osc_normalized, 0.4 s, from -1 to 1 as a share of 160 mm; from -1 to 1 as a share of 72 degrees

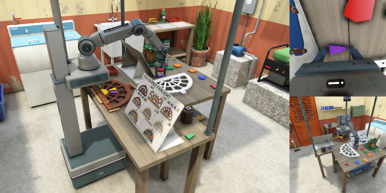R 683 -34 17, 1 0 -100, 100 -6 1, 76. Base. Camera -327 -1471 870, 43 73 -53, 87 -50 3

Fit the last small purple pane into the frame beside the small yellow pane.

[0.001, 0.002, -0.002, 0.000, 0.000, 0.000, 0.23, 0.000, 0.000, 0.000]
